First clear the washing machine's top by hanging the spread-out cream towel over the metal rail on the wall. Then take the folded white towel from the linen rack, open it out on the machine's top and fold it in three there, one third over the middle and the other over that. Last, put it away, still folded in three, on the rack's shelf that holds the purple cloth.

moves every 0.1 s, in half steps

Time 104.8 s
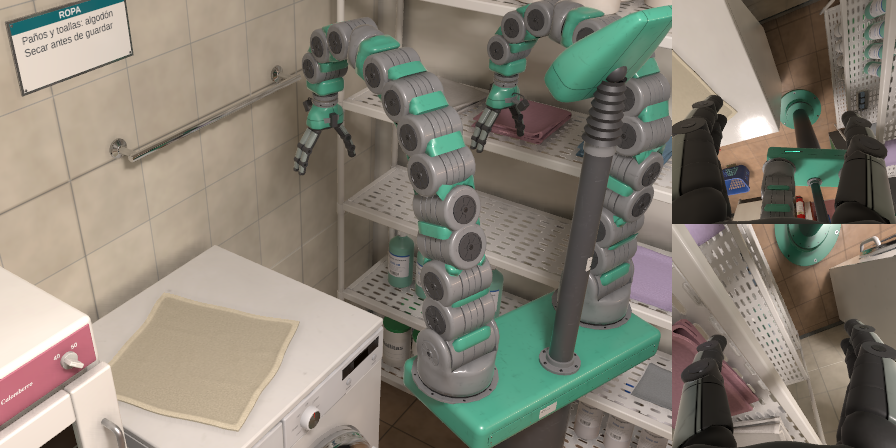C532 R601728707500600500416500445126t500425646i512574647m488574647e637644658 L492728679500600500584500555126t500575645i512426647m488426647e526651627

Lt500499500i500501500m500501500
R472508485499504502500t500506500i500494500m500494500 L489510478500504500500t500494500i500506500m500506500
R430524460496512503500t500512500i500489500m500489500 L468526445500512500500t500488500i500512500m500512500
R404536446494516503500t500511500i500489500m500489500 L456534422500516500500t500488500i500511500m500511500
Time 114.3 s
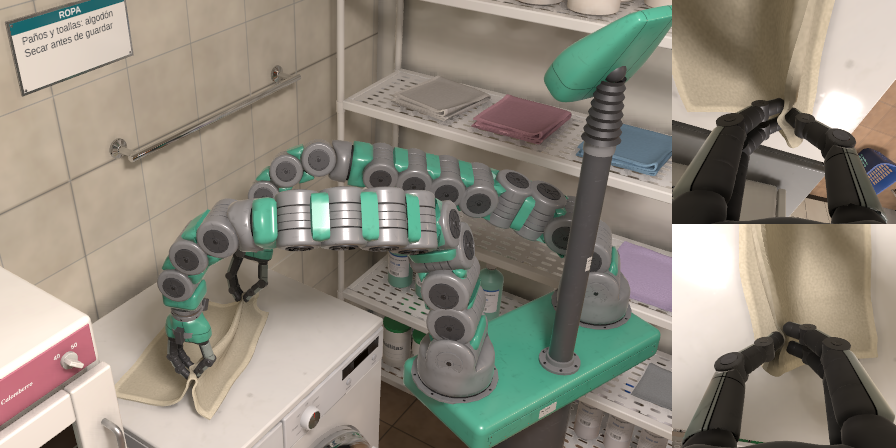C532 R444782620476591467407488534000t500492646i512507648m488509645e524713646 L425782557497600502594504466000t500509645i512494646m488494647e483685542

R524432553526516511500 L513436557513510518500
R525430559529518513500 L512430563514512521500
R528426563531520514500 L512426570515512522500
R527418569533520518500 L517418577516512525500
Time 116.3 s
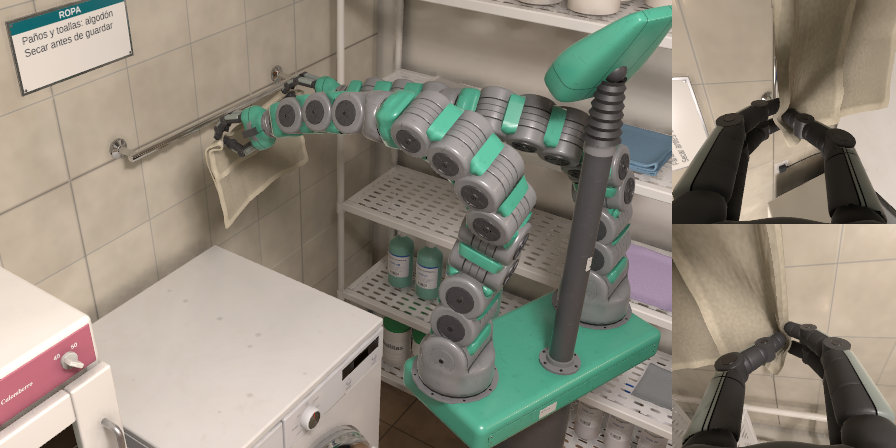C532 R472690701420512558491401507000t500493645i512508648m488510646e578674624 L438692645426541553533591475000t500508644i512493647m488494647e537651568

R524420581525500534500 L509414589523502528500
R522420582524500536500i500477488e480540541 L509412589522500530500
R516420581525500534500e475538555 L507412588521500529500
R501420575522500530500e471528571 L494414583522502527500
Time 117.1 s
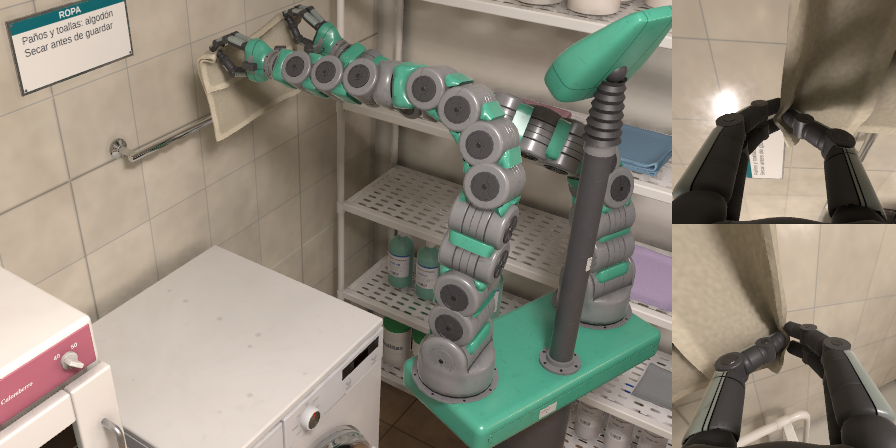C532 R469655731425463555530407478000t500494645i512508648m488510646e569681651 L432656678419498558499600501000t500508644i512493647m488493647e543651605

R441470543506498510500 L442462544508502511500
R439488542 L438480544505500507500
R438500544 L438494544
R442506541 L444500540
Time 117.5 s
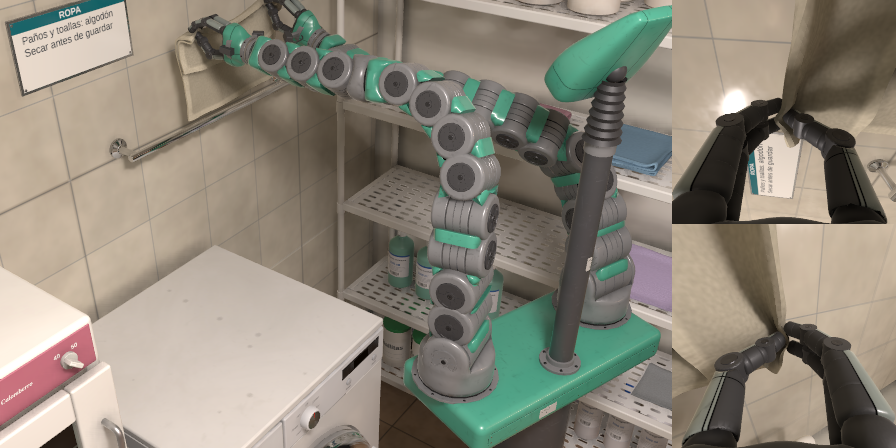C532 R457650740427458554534409476000t500494645i512508648m488510646e562683670 L419650687419492558494600505000t500508644i512493647m488493647e530653614

R450508534 L451506537
R464514524 L463508526
R480524512501500498500 L478518515
R494536503499500497500 L493532505498502499500
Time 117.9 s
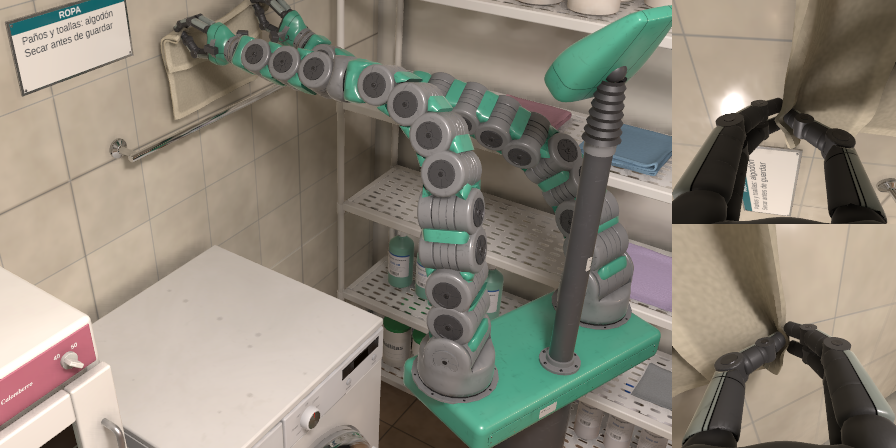C532 R449653746426458553534409476000t500494645i512508648m488510646e557688679 L411653693419492558494600505000t500508644i512493647m488493647e522656620

R499554502497500496500 L498550499497500496500
R502564501496500495500 L501562498497500494500
R502568496495500493500 L504566497495500493500
R509566491495500493500 L509566496495500493500
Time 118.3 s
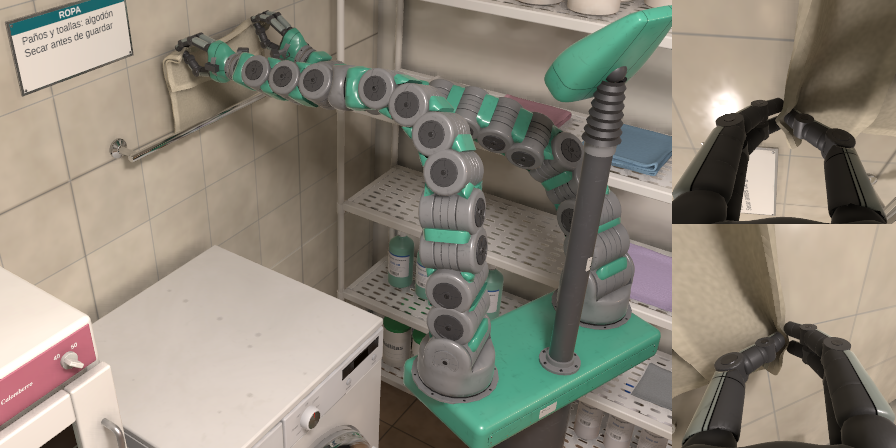C532 R449666746425463554530407478000t500494645i512508648m488510646e557692676 L411665693419497559497600502000t500508644i512493647m488493647e523659622

R519562485495500493500 L518564487495500493500
R531552476493500492500 L530554478495500493500e533506493
R545546467493500492500 L544548469493500492500e543498482
R548546465494500490500 L548548465491500491500e544494474
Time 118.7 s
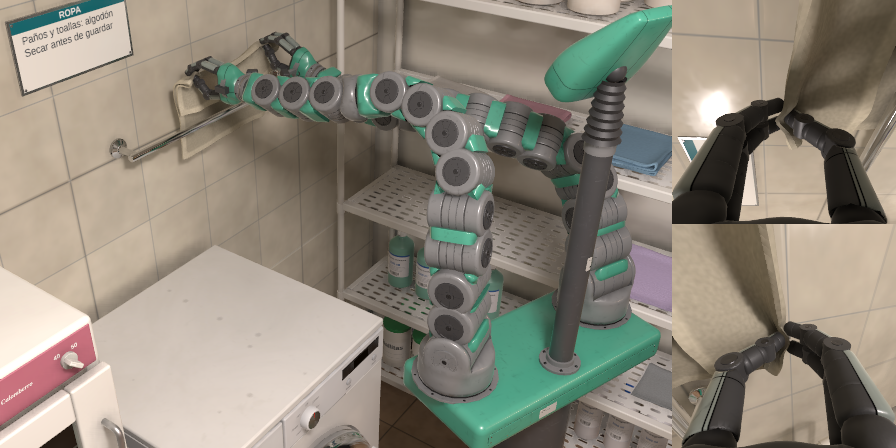C532 R456678740423469555525405482000t500494645i512508648m488510646e561693665 L418678688419503558503600498000t500508644i512493647m488493647e530661621

R542556473491502488500 L543554471491500488500
R528568481488502484500e509490450 L528572481488500484500
R517584489487502482500e503486470 L515584490487500482500
R506594494485500481500 L506590494486500479500
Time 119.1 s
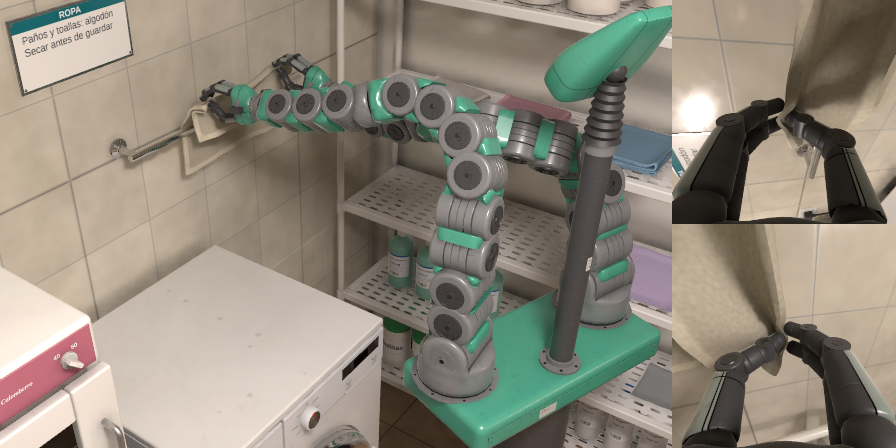C532 R463693736420481557515402489000t500493645i512508648m488510646e563692654 L424693683420516558512599491000t500508644i512493647m488493647e534661617

R499588497487500482500 L501588498485500481500
R497580501488502484500 L499580502488500484500
R496574503489502487500 L495572504491500486500
R495556502491500491500 L495556504494500490500
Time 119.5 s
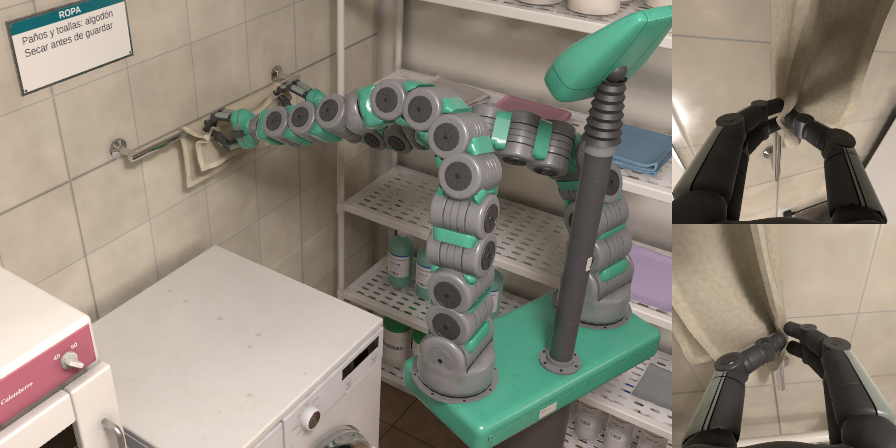C532 R463711736419495559504400497000t500493645i512508648m488509646e562695653 L424711683423530556524595482000t500508644i512493647m488493647e528663617

R497526501 L498526504
L500504500
R498496499501500498500 L500498500498500499500
L500498500
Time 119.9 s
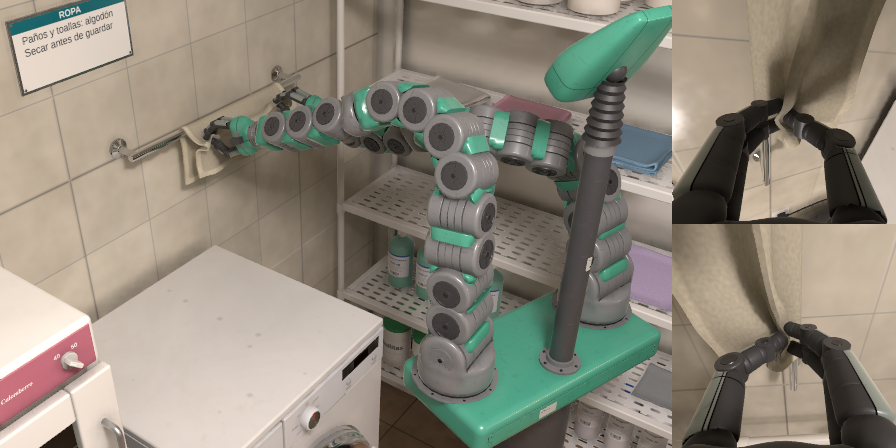C532 R462715736419498559502400499000t500493645i512508648m488509646e561696653 L424715684423532555526595481000t500508644i512493647m488493647e527663618

hold
hold
hold
hold
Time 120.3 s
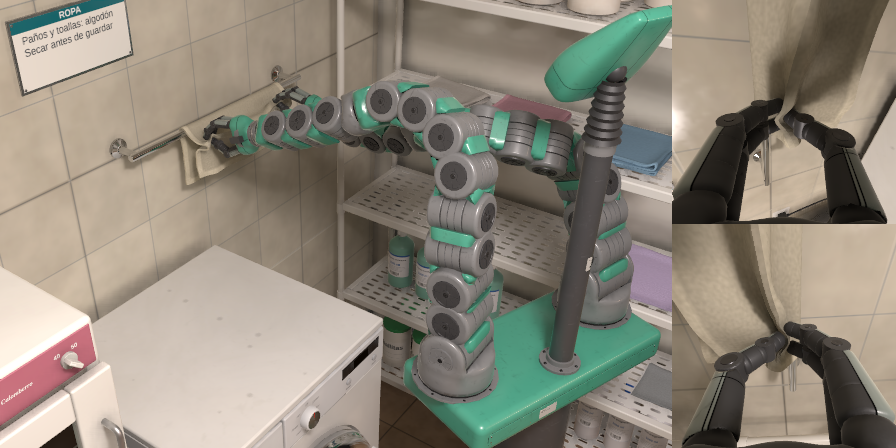C532 R462715736419498559501400499000t500493645i512508648m488509646e561696653 L424715684423533555526594480000t500508644i512493647m488493647e527663618

R502500501
hold
hold
hold
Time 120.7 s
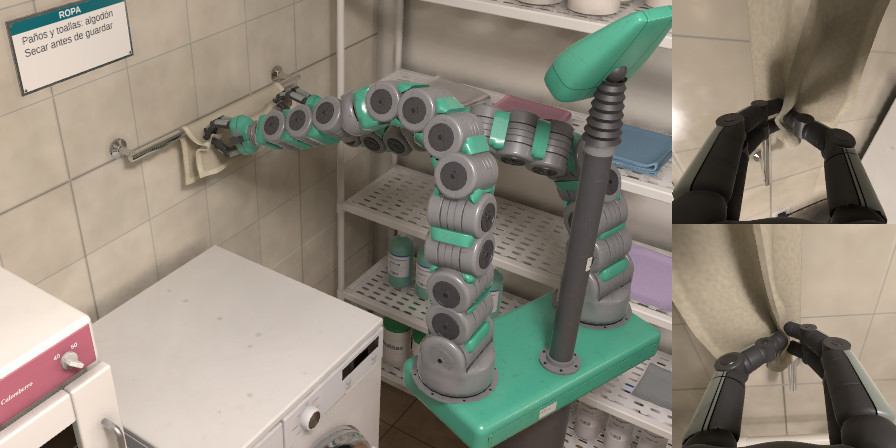C532 R462715736419498559501400499000t500493645i512508648m488509646e561696653 L424715684423533555526594481000t500508644i512493647m488493647e527663618

hold
Rt500522487i500478488m500483492 Lt500478488i500518490m500519490
Rt500513492i500487492m500491495 Lt500487493i500510494m500510494
Rt500496498i500503497m500503499 Lt500503499i500496498m500495498
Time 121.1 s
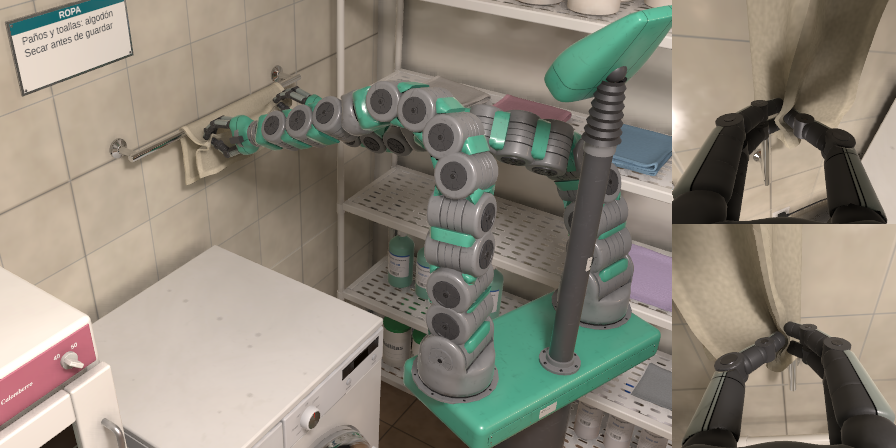C532 R462715736419498559501400499000t500493645i512508648m488509646e561696653 L424715684423533555526594481000t500508644i512493647m488493647e527663618

Rt500485501i500512499m500511501 Lt500514501i500487500m500486500
Rt500484502i500514500m500512502 Lt500516501i500486500m500486500
Rt500486502i500512501 Lt500513502i500488501m500488501
Rt500495500i500505500m500504500 Lt500505500i500495500m500495500
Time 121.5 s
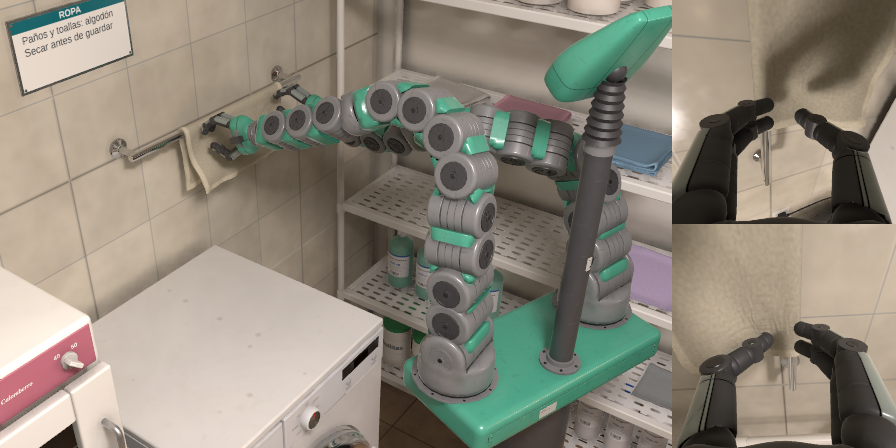C532 R462715736419498559501400499025t500478646i512521647m488520647e561696653 L424715684423533555526594480025t500522645i512480646m488480646e527663618

Rt500499500i500501500 Lt500501500i500499500m500499500
Rt500501500 Lt500499500
Rt500501500
hold
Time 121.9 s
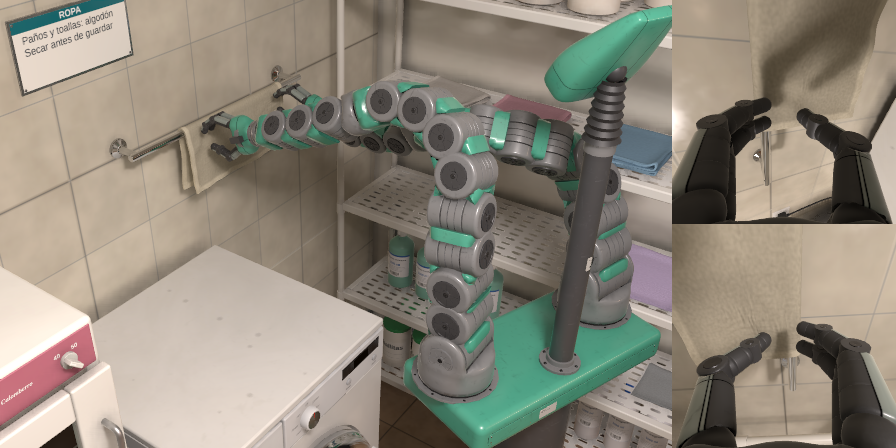C532 R462715736419498559501400499027t500477645i512522647m488521646e561696653 L424715684423533555526594480027t500523645i512478646m488478646e527663618

hold
R529494479491500488500t500499500i500501500m500502500 L529496479495500493500t500502500i500499500m500499500
R558488459483500477500t500494500i500506500m500507500 L559492457490500485500t500506500i500494500m500494500
R571486447479500471500m500506500 L571488447489500483500t500506500
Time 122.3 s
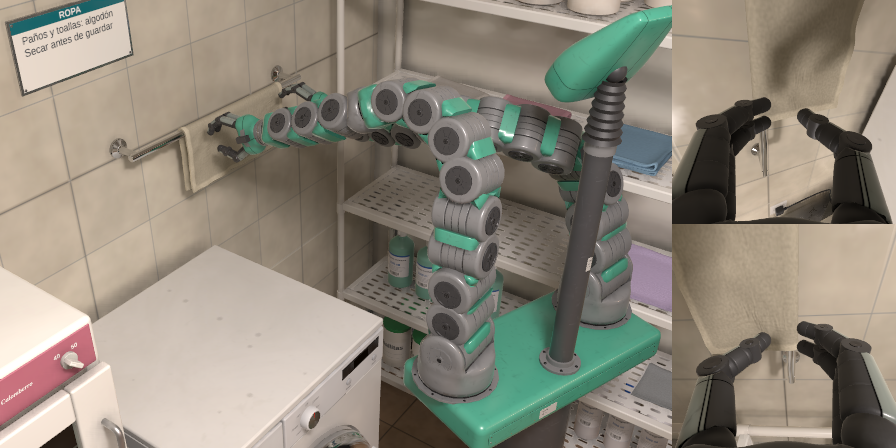C532 R468713732419508558494400504031t500476646i512523647m488523646e567686649 L430714679425538554531592478031t500525645i512477646m488477646e530659610

R573492448478502470500 L571494447485500481500
R577492446477502467500 L576492448485500481500
R578492444475500466500 L577494446485500478500
R561490453480500473500 L562494456487500482500
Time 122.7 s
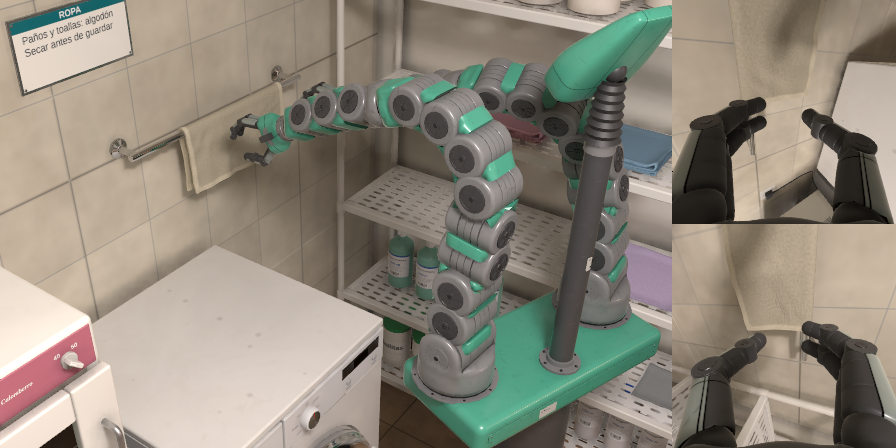C532 R485712721424534555472406520039t500471646i512527647m488527646e585665648 L446712667431553550543585469039t500529645i512473646m488473646e538652593

R531498476489500483500 L532500479
L507504495
hold
hold
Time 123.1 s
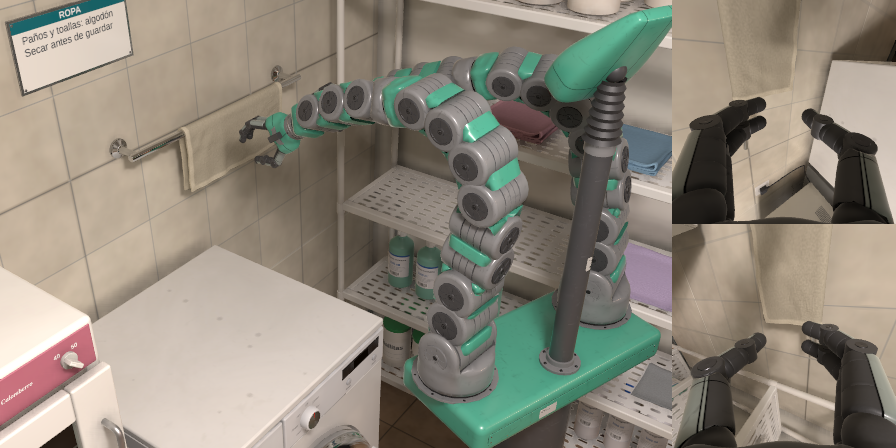C532 R489712718426542553465409525039t500471645i512528647m488527646e590661648 L450712665434557548546582467039t500529645i512472646m488472646e539651589

hold
R506498501499502497500m500501500 L498502492498500499500
R540496515499506481500t500494500i500506500m500506500 L492512451490500493500t500498500i500501500m500501500
R577496530498512462500t500490500i500510500m500510500 L488522405483502484500t500491498i500506499m500506499
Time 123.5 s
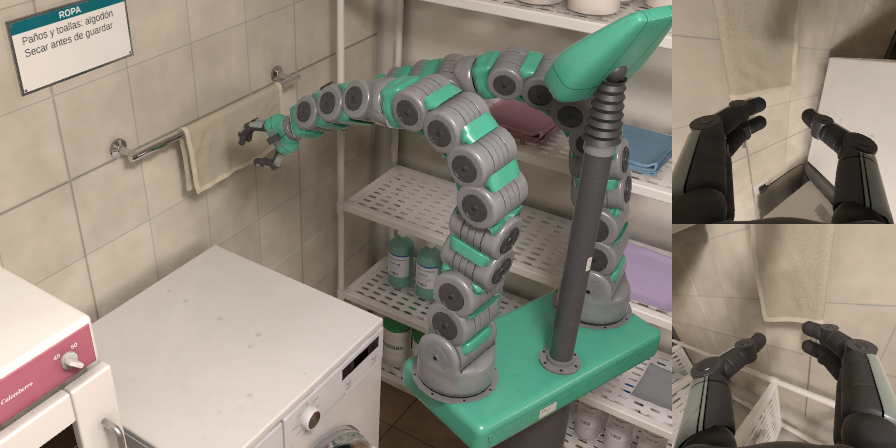C532 R492712719430547554461412526042t500470646i512529647m488529646e591660649 L450713660435560547548580464039t500528645i512472646m488472646e537651585

R596496538496514452500 L485526383481504481500t500499500i500501500m500501500e449510388
R597496539497514451500 L485528381479504480500t500492498i500506499m500507499
R596494538498516449500 L483530380479502480500t500502501i500500501m500500501
R597496539497516446500 L482530377479502480500
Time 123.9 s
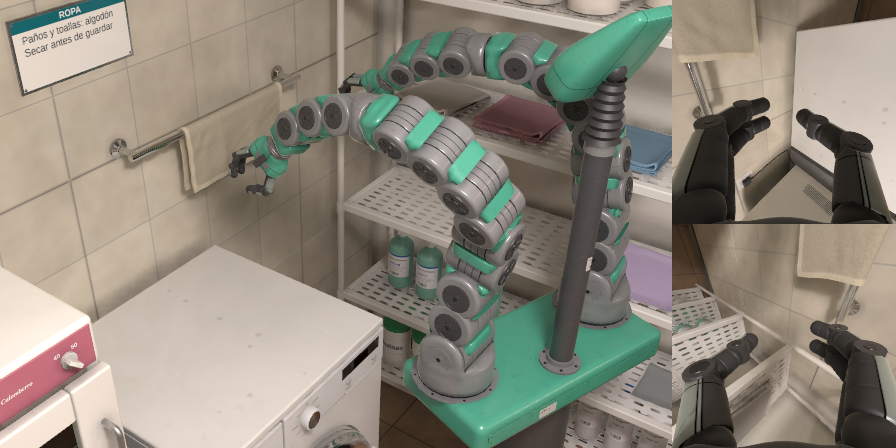C532 R513711727455568558436430532058t500462645i512537647m488537646e596653652 L447719635446574540557567452028t500522644i512477646m488477646e527655562

R597496539498516449500 L484532378479504480500
R597500539498516449500 L483532380479504480500m500499500
R596498538499518447500 L482530381477504479500
R595502539499518447500 L480530380478504477500
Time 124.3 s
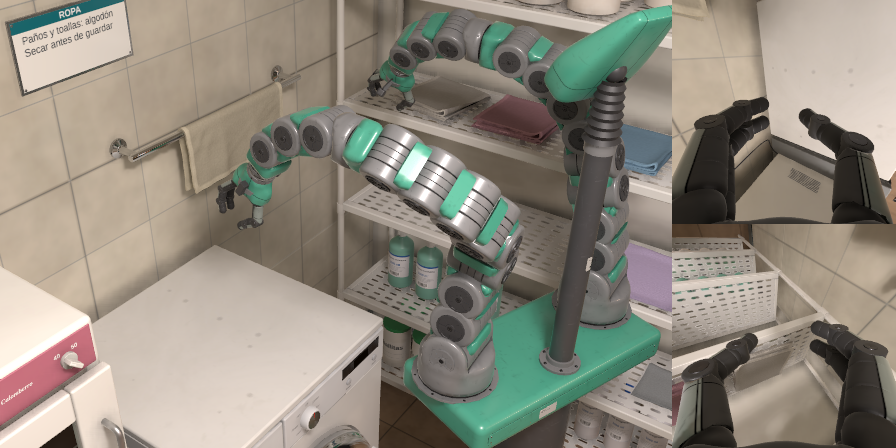C532 R535711735489579560419458541059t500462645i512537647m488537646e593652655 L444726609459586531563551442033t500526645i512476647m488476647e521660547

R591502542499516452500 L482532381480504478500
R588506547500514454500 L483530380479502480500
R578510558500512462500 L483530380479504480500
R564518571500510470500 L483528380479504480500
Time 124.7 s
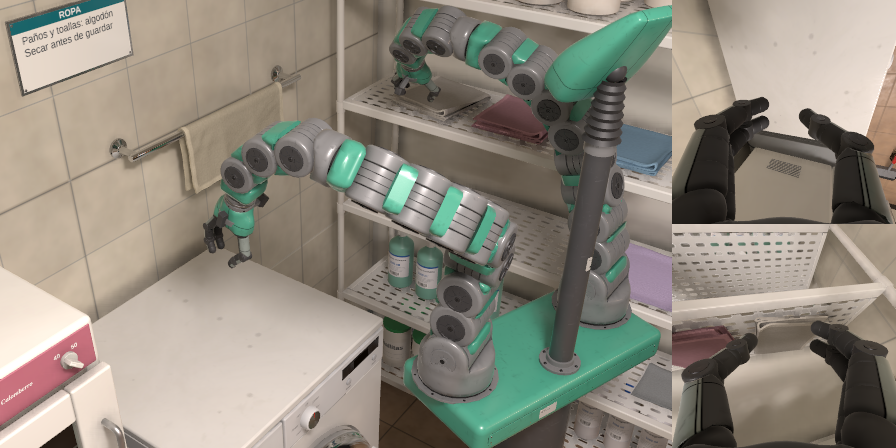C532 R554711745519578560414484549059t500462645i512537647m488537646e587655662 L441733583474594520567533434033t500526646i512476647m488476647e514665538

R548528585499506481500 L485530381478504477500
R538532595500504491500 L483530380478504477500
R530536600502502496500 L482530381480506478500
R526534596 L483528389481506481500
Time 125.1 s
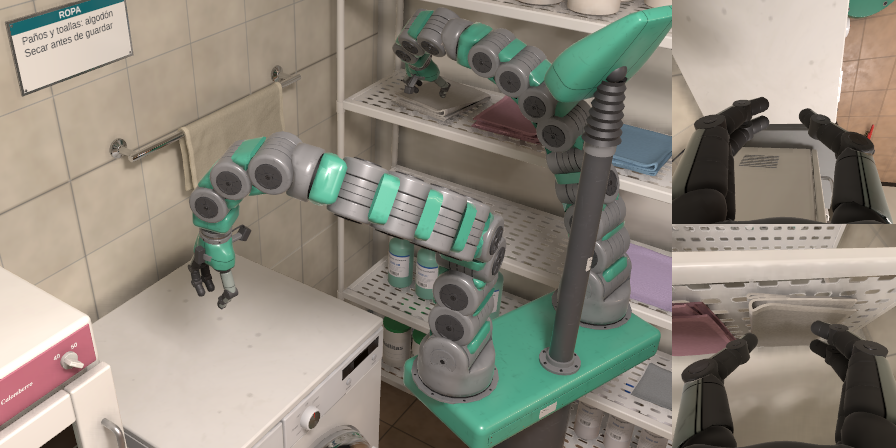C532 R563718765528576558415492552059t500462645i512537647m488537646e585660677 L438740557490599508568513428033t500526646i512476647m488476647e505668535

R515522560 L489518431487502486500
L495506475
hold
hold
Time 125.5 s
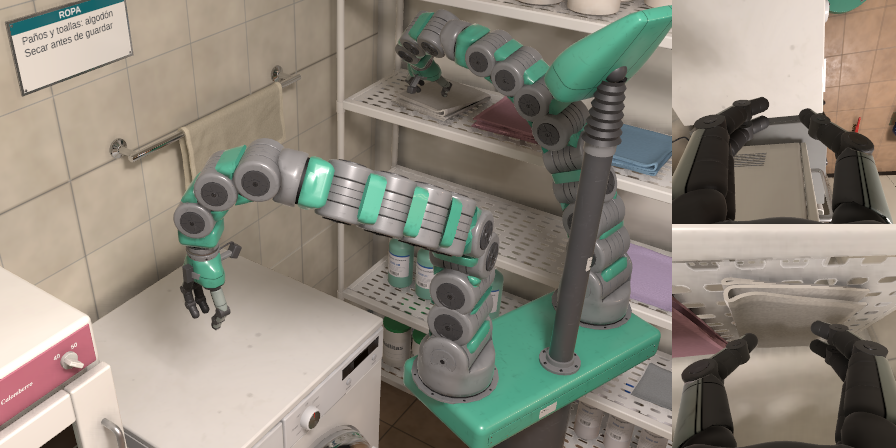C532 R565721773528576559415492552059t500462645i512537647m488537646e585663683 L437742548496600503568505427033t500526646i512476647m488476647e501669536

R500500500
hold
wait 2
L497500501
hold
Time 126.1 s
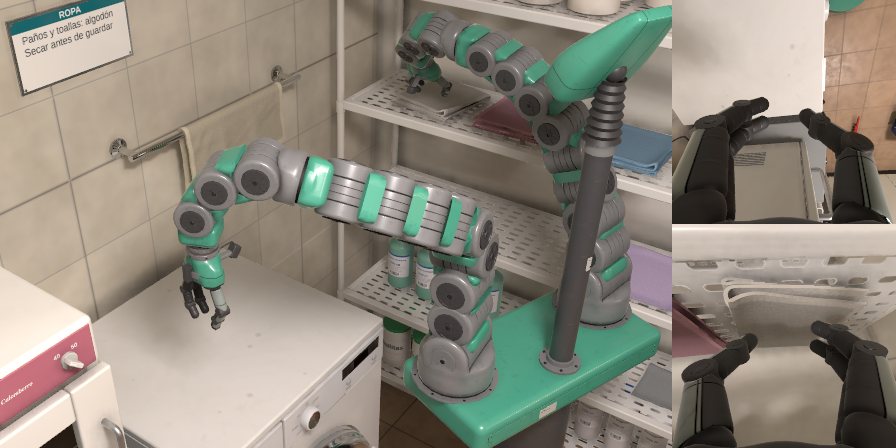C532 R565721773528576559415492551059t500462645i512537647m488537646e586663683 L436742548496600503568505427033t500526646i512476647m488476647e501669536

L500500500
hold
R502506513
R507520533
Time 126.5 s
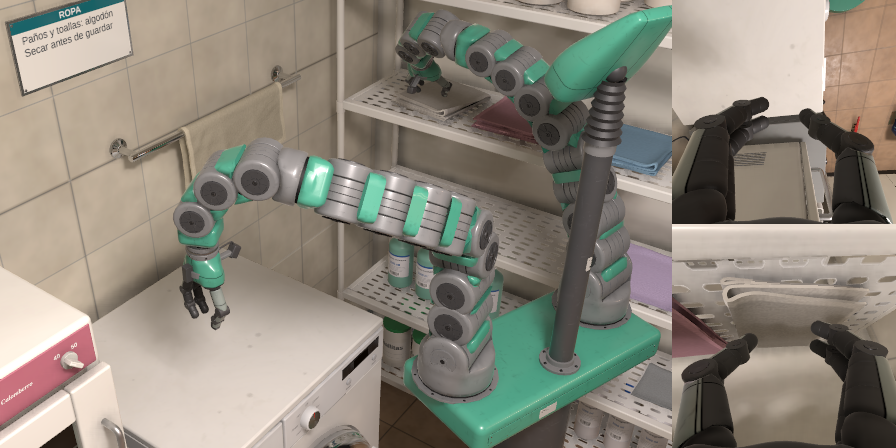C532 R565721773528576559415492551059t500462645i512537647m488537646e585663684 L436742548496600503568505427033t500526646i512476647m488476647e501669536

R511530547
R510532549
R508532536
R505530516
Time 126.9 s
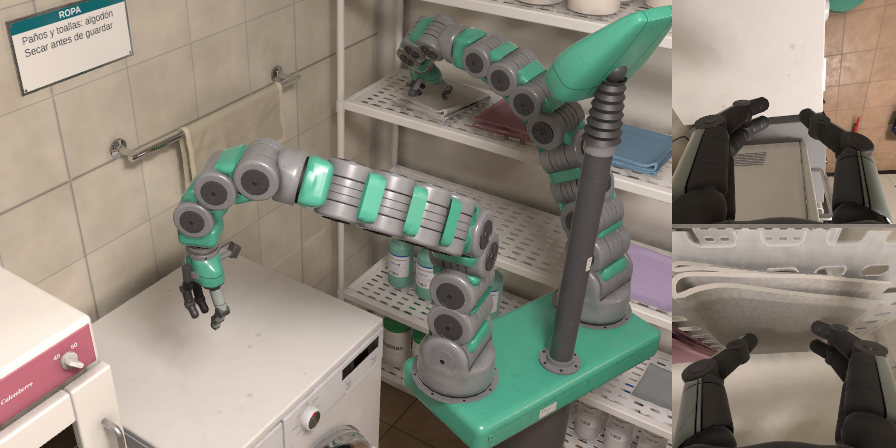C532 R567728783528576559415492552059t500462645i512537647m488537646e585667692 L436742548496600503568505427033t500526646i512476647m488476647e501669536

R501528503
R499528497
R499522497
R500512500
